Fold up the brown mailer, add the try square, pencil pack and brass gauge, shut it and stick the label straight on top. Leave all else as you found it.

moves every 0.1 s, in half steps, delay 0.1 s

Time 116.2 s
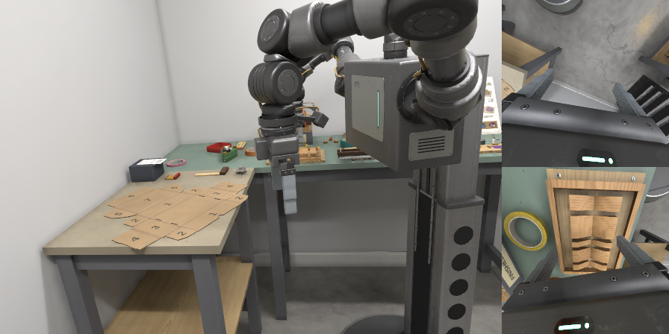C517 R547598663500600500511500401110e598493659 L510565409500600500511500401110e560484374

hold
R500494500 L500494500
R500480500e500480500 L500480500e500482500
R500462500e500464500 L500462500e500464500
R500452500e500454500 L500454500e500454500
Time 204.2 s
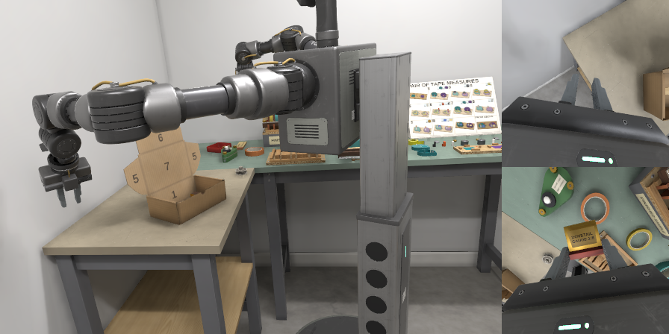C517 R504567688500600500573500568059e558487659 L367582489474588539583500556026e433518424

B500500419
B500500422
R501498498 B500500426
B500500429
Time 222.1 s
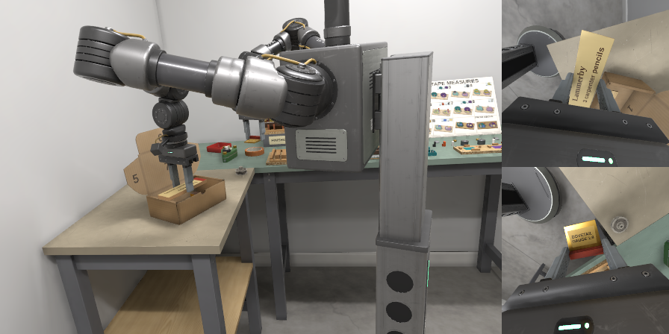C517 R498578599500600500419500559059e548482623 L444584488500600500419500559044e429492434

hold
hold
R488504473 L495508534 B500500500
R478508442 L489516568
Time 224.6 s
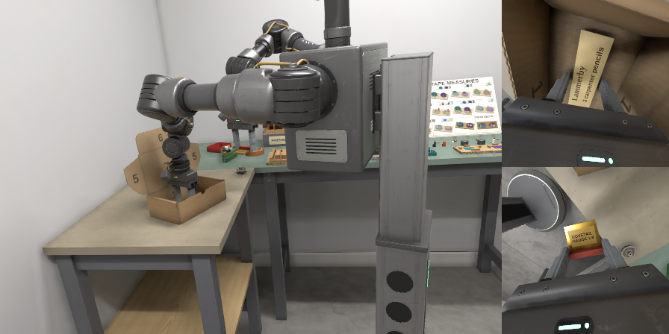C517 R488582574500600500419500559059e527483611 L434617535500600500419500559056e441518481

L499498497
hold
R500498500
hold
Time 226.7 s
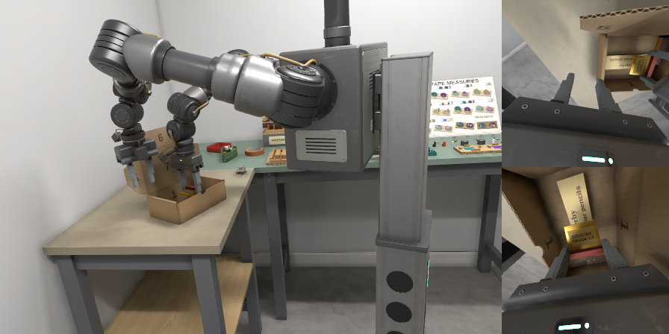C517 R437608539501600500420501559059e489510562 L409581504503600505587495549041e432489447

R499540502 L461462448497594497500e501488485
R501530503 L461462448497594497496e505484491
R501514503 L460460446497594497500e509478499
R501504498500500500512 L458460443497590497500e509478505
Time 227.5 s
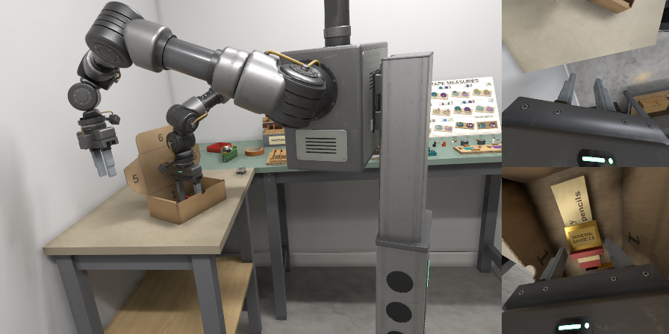C517 R437614540500600500420501560071e488517562 L394567484507600495581491441034e435481446

hold
L500498500500500500500
hold
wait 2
R502474501 L502498530
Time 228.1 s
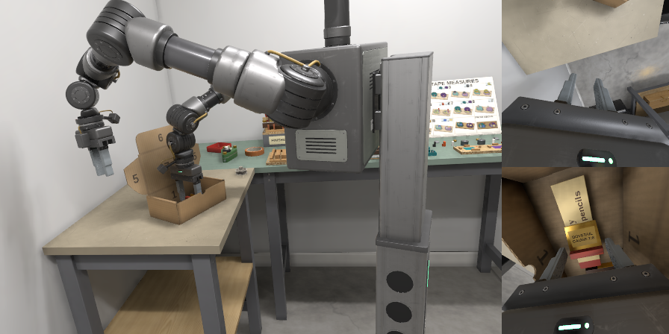C517 R437614540501600500420501560071e488517562 L394567484507600495580491440034e435481446

R501448503 L504496561501500503500
R509432518 L507494589504500506500
R518432534500500500463 L509492603506500508500
R527420550501500503500 L509490609507500511500
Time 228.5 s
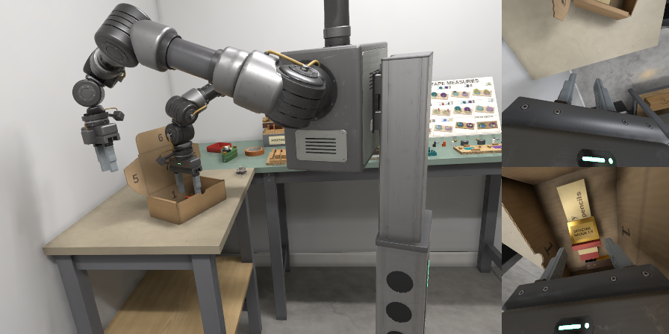C517 R438604542500600500420500560071e490507567 L394566497505600497580494440034e438483459

R533412558 L508488604509500511500
R535408563501500503500 L506490591509500511500
R533408562502500501500 L506492574507500509500
R526406566504500501500 L503496546
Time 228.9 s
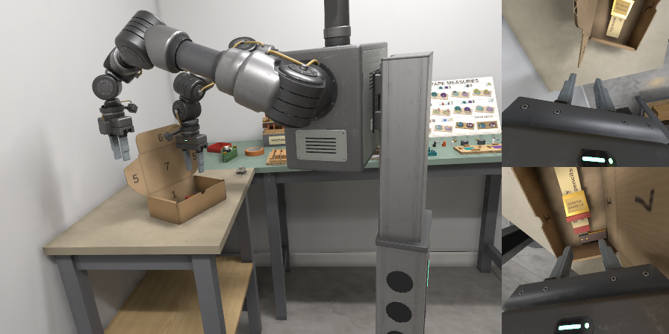C517 R445586554498600501420498559035e499492581 L396564518497600502580503440034e443485471

R514408568503500503500 L500498517
R495420575
R476432581502500501500
R464456579
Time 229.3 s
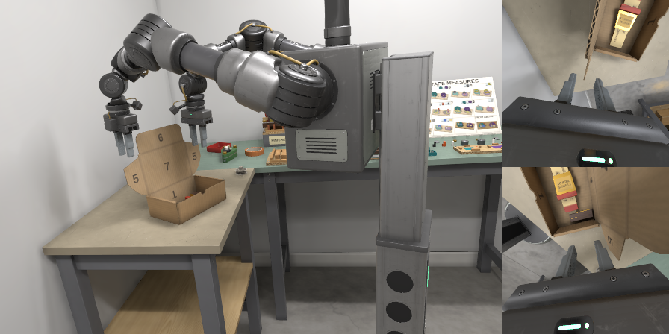C517 R446568569496600502420495559034e506481586 L396563522496600503580505440034e444485473

R461480569
R472494543
hold
hold
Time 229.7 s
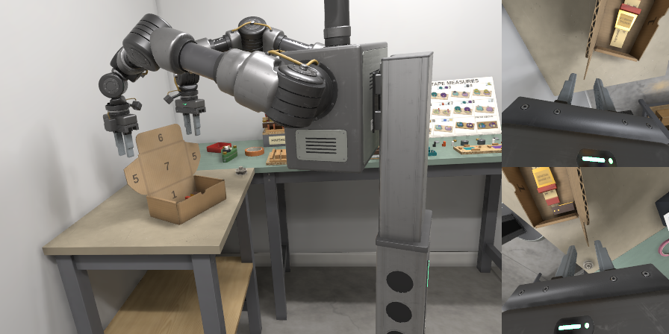C517 R440563581496600502420496559034e504482584 L396564522496600503580505440034e444485473

hold
hold
R500528500 L500528500498500499500
R502556501499500497496 L500552500497500497496
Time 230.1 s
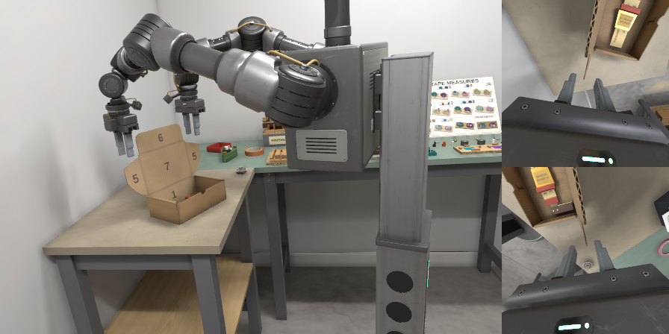C517 R440563580496600503420495559034e504483584 L396564522496600503580505440034e443486473

R502562501498500495500 L500560500
R503546499497500497482 L503546499497500497482
R511526491497500497500 L511528491498500495500e492522499
R519510488497500497484 L517510487497500497484
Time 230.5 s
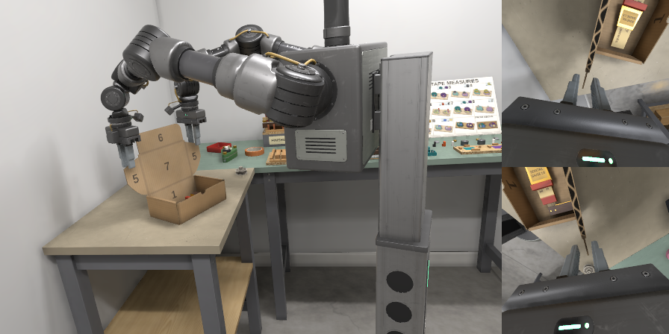C517 R440575580499600501420498559015e502489586 L397575521499600501580502440016e442493474

R514502490 L515502488
R506500496
hold
R501500498500506500500 L500500500500494500500
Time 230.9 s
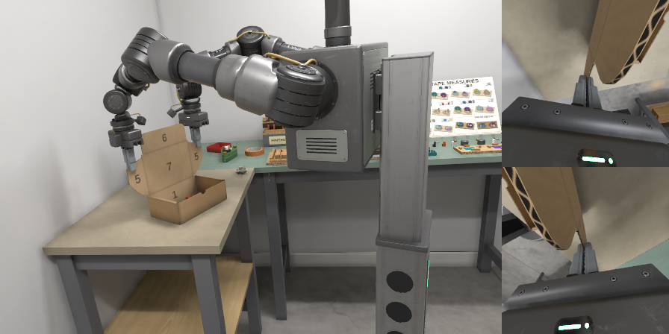C517 R443575579500600500420500559002e503489586 L399575520500600500580500440002e441492473

R512502489499536502500 L513500492502466501500
R523502476501568503500 L528500486503432503500
R524502468501586503500e510504520 L536500487504414501500
R519502464499594502500e506498508 L539500492503406499500
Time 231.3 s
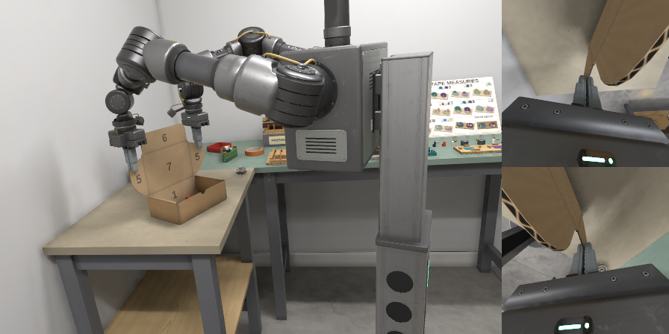C517 R446576575498600502449498586002e505490590 L403576517498600501597502476002e437492465

R513502462497598501500e501498498 L540500499504402499500e488494473
R507502460499598504500e498498493 L540502506506402500500e494486475
R504504457499598508500e494500492 L543504511509402503500e492492474
R503508454502596513500e495496490 L545506511513406506500e491498471
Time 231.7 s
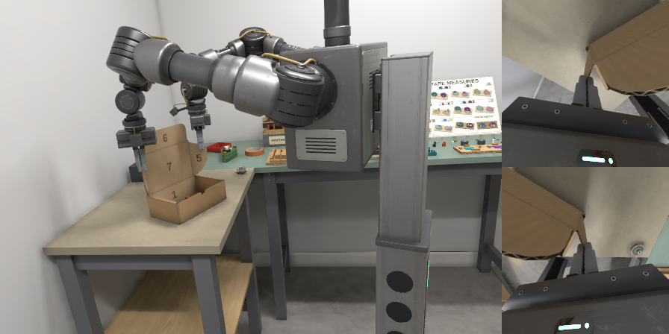C517 R448576568496600503508498600002e504489590 L410576518496600502593503537002e435491460

R505512455505586521500e496500494 L544510509521416512500e485504459
R508516458507568528500e495508496 L539516503526432516500e481512451
R516524465512542532500 L535522495528458522500
R522530472517518531500 L530528487527482526500
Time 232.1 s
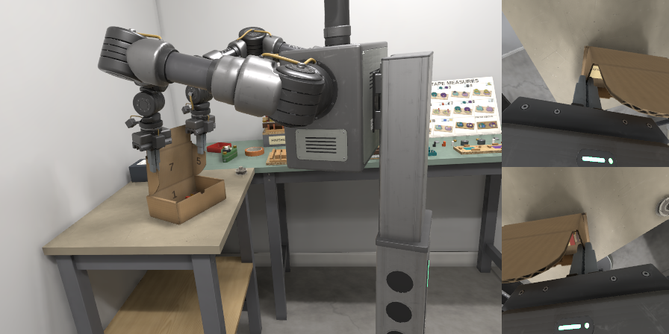C517 R450579559480597515562501579002e503490588 L420579518480597514558500582002e432493451

R527534478519504530500 L527534482524494527500
R526540481519500526500e478508465 L526538481521500524500
R522544484517498523500e473500444 L521542482517502523500e488544485
R522544486517496519500 L518544485514504522518e489548496
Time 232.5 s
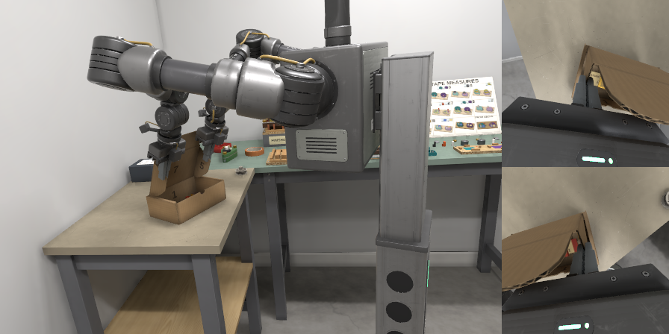C517 R454584556461588528563503578002e499490580 L424584515461588529556497583002e429499445

R513534492509496510500 L512532489507504511500e494532500
R506520496 L507512492e499506497
L513476488e505476493
R502508501496500494500 L518450472
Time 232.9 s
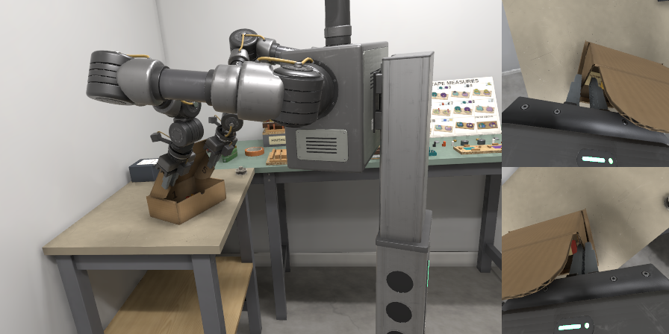C517 R456588554453581534562502579002e496492574 L427588513455582535558497582020e428501444

L492458442498500499500
R500508500 L463476424501498492500
L466488446513494456500
L486482487528490419500
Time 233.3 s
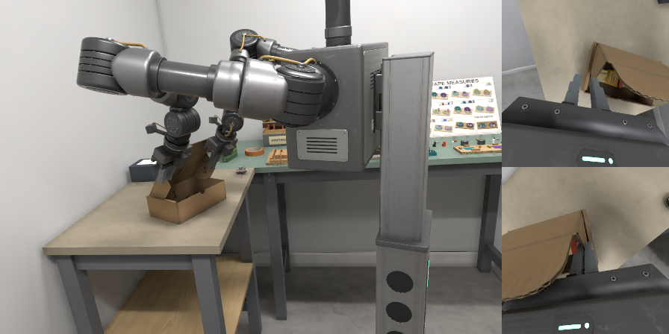C517 R456588554453581534562503579002e496492574 L425580502459584534557494582020e427499423

L498474512537490399500e508550374
R501508503 L502470520540490396500e509554414
L502470520540488396500e504568444
L501472515539488395500
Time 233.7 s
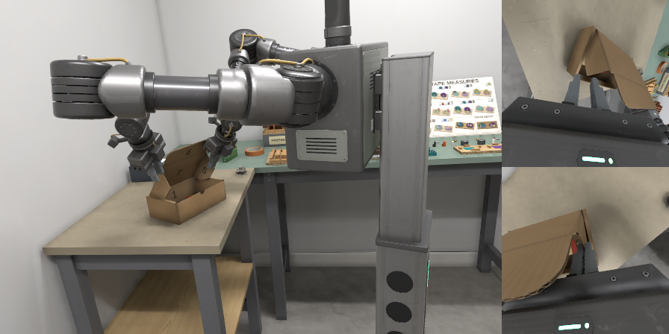C517 R456589554453582534562503579002e496492574 L424575503517581556526442577020e429511403

L501474515539490393500
L501474515539488393514
L504474518539488393500
L506478519536490402500
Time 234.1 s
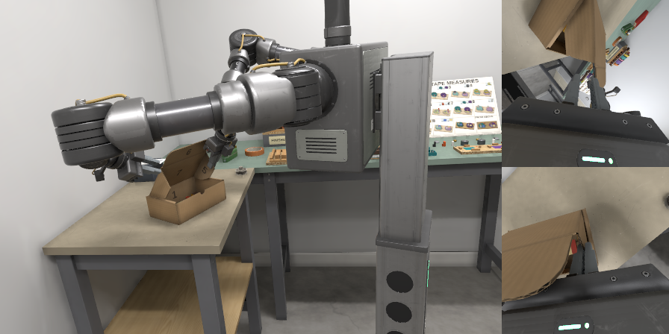C517 R456589554453582534562502579002e496492574 L425569506556533576467425557020e430534402

L514488526524494436500
L524496536
L531498545
L530502542501500498466
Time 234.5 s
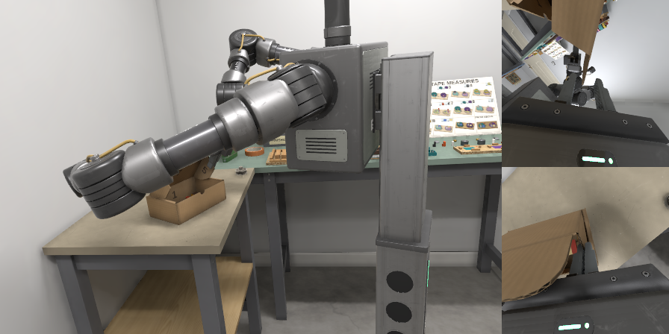C517 R456589554453582534562503579002e496492574 L428566511560501580439435546034e433548404

L518504527
hold
L499500502
hold
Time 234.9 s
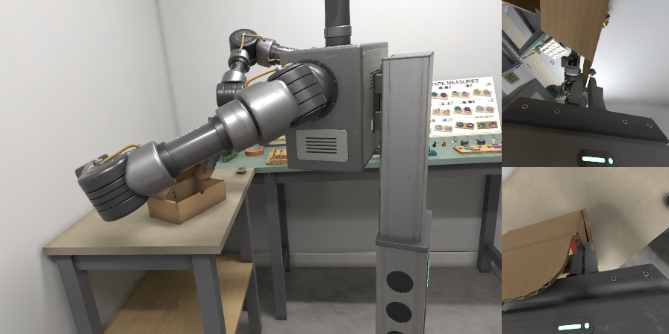C517 R456589554453582534562502579002e496492574 L431567516560500580439436546003e433550406

L499500502
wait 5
L499502504
hold
hold
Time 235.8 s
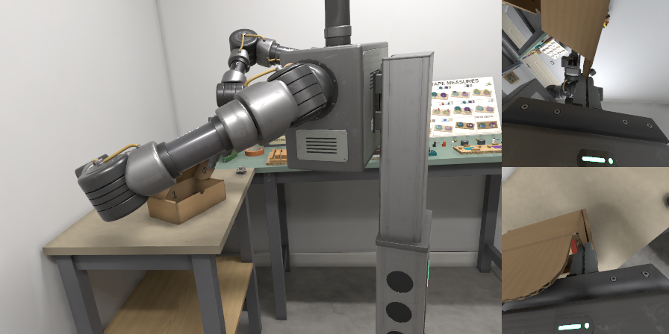C517 R456589554453582534562502579002e496492574 L431567516560500580439436546002e433550406

hold
R501506503498500495518
R504500499
R517476493497500497500e511456487
R534452493498500499530e520428484
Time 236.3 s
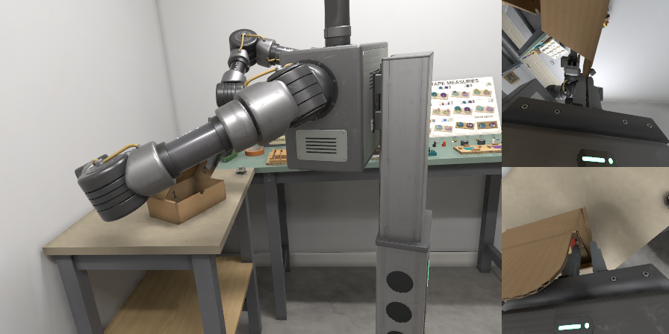C517 R458587553455583533562502579020e497489573 L431567516560500580439435546002e433550406

R555456523e531440515
R562476560498498499540e541468565
R538494568487486506540e559492616
R510502556475472517540e587522664
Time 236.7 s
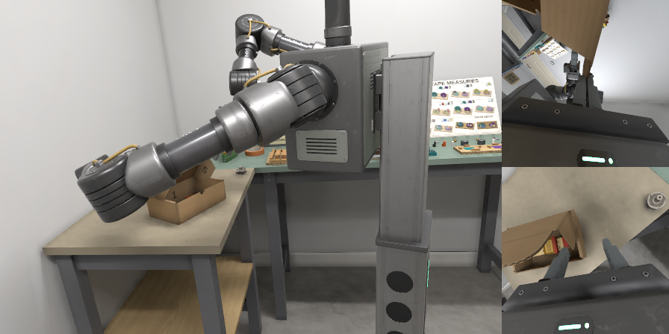C517 R468581561452583529558506581077e505480584 L431567516560500580439435546002e433550406

R496506543469464523533
R484508533468462525500 L502504501501500503500
R476510528468462525500 L505506498
R467514527467460527500 L506508496502500505500
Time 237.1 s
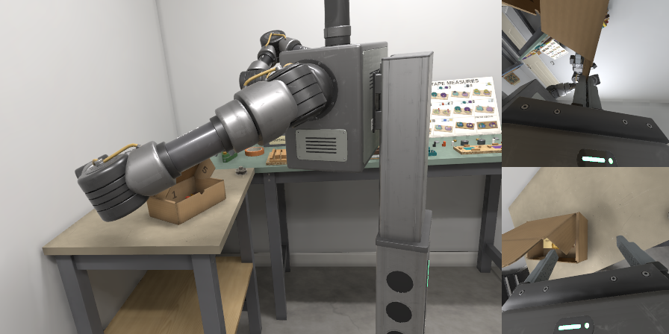C517 R465583568436576496533533589110e533499622 L431567516560500580440434545002e433550405

R457518525464454532500 L506510494504500506500
R449520525458450536500e608620548 L507512492504500506500e499502496
R444522527455448539500 L507512492504500506500
R444524527455446539500 L506512494504500506500
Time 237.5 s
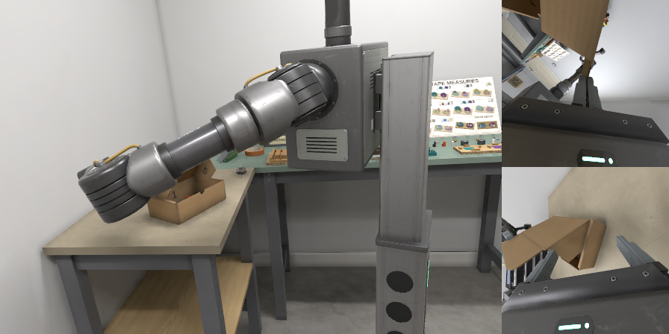C517 R456587573429553454493560580110e555524634 L433569514560500580443430543002e434550404

R447524524457448538500 L506512494504500506500
R452522517460450535500 L506512494504500506500
R455518489473468522500 L506512494504500506500
R454510456 L506512494504500508500
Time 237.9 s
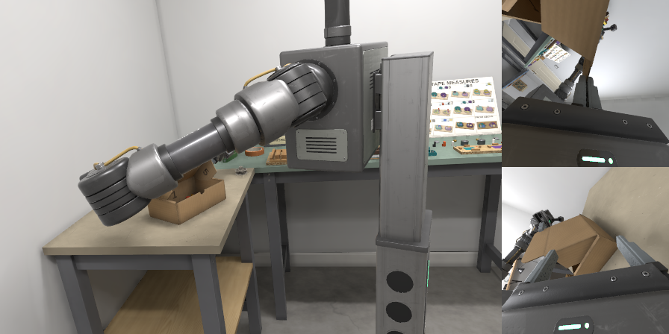C517 R445591575442521421455572552110e546542628 L435571513560500580446426540002e434551402

R448500429 L506514494506500508500
R445498422500500500500 L506514494504500506500
R447500427 L503510497503500503500
R452502437502500501496
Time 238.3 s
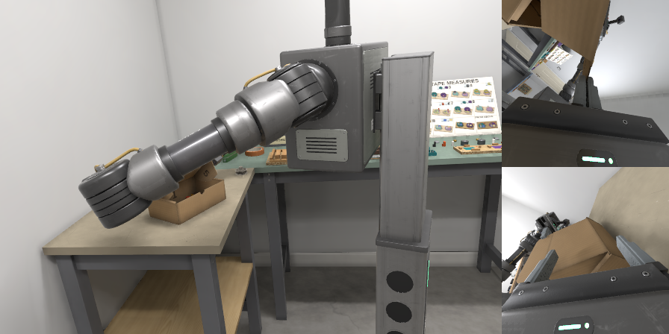C517 R435591561442520421455572552110e534545621 L436573512560500580449422537002e435552401

R474504453504500506500
R495504466507498509497 L498502499500500500500
R508506482 L501506498506500508500
R508502490501500503500 L503508497512500519500
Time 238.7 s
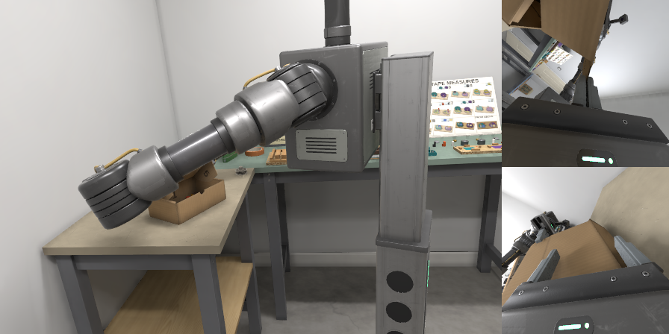C517 R432592553442521421451568554103e530546618 L436573512560500580451420536002e435552401

R506504496501500503500e499496502 L506516496527500537500
R503502497 L506524494540500554500
R501500498501500503500 L506528494546500563500
L503526497547498565500
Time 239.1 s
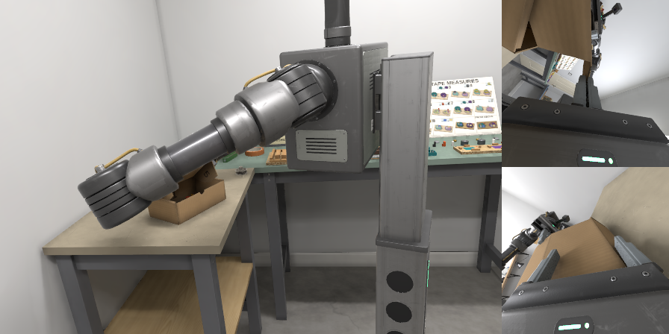C517 R433592553441521422450567555103e530546618 L438577511560500580481403514002e435551401

R500502500501498503500 L500526500549498568500
R503502499 L499528502549498568500
R503502499503498503500 L497530503550498568500
L494530504549498566500
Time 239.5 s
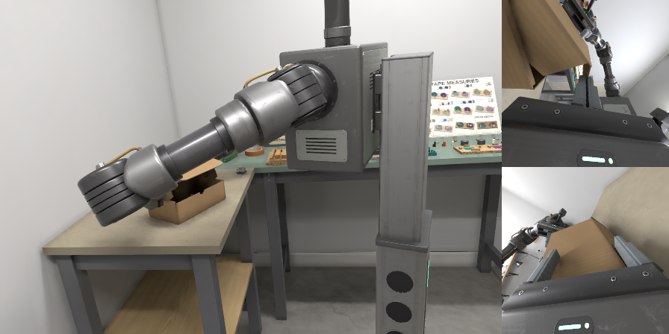C517 R433593553442521421448565555103e530546618 L438583511560500580528406479002e434551402

R501502498503500503500 L492526506547498565500
R501502498 L491522507545498560500
R501502498501498503500 L489518509540498554500
L489514509533498545510
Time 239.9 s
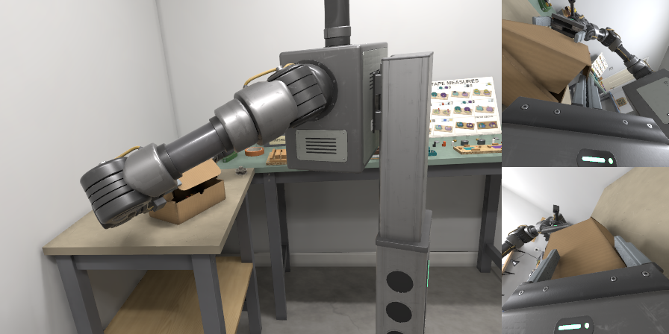C517 R433593553442521422447563556103e530546618 L436588512560500580562437453002e433551406

L497502503506498508500
L508492494474500466526
L514484490455500440500
L514482490451498434500
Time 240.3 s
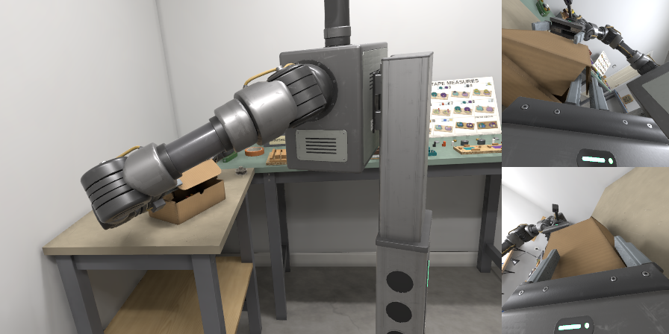C517 R433593553442521421446563556103e530546618 L437586512560500580553425460028e434551405

L508484490458498443500
L500486487470500458500
L481490468480500472500
L465492450485500482500
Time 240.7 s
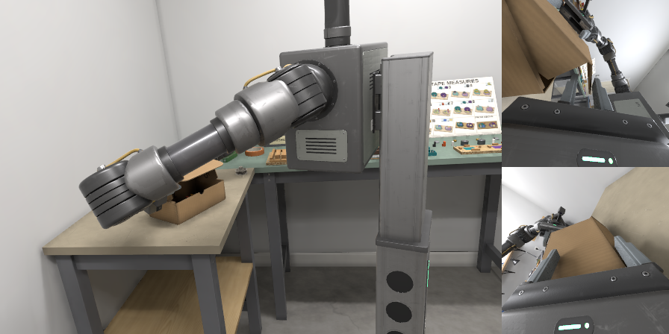C517 R433593553442521421446563556103e530546618 L436584508559500580525405481028e435552400

L471494456493500491500
hold
hold
L501500503
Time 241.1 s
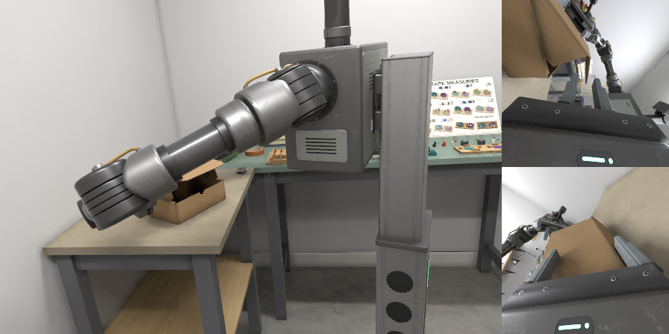C517 R433593552442521421446563556103e530546618 L432583502559500581521403485028e435550397

R502500501
L510498491488500504540e493466489
L530494474461500516540e490414463
L549494464440498526540e492384451
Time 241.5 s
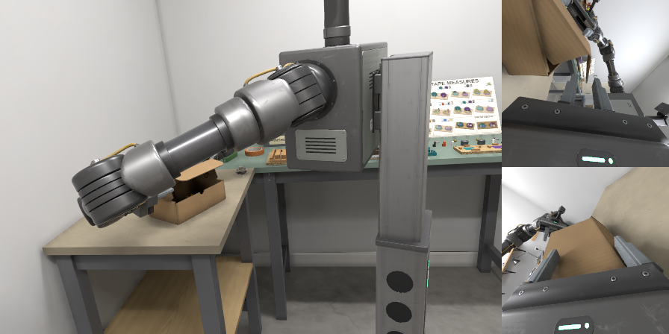C517 R433593552442521421447563556103e530546618 L436582500558518579528404501036e434542394

L560498468433500530540
L559502489430500531540
L554506515428500530526
L552510533428500530500
